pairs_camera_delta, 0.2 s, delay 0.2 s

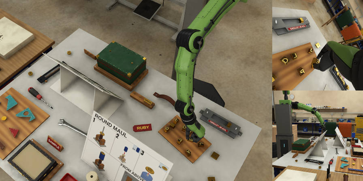R 267 234 1350, -23 68 70, 92 38 -6, 7, tips 15 32 124, 15 64 125, 6 44 66, -10 41 58. Base. Camera 2150, -1 -58 -81

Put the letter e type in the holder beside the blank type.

position x=+52 y=+9 z=-2 rotation rx=-7.8 ry=+7.5 rz=+18.1 grip=-7 thumb thumb_x=+1 thumb_y=+11 thumb_z=-3 index index_x=+1 index_y=-11 index_z=-3 middle middle_x=+0 middle_y=+0 middle_z=-3 ring ring_x=+0 ring_y=+1 ring_z=-1 | base forward=+0 left=+0 turn_left=+0.0
